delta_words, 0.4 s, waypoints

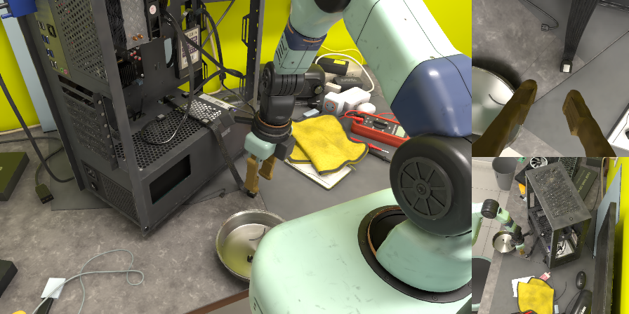R 62 482 500, -9 100 5, 63 2 78, 32. Camera 564, 2 65 76, 100 -3 0

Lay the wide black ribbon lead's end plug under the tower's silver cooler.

R left 5 down 24 away 30 tipaway 3 ccw 2 tipleft 3
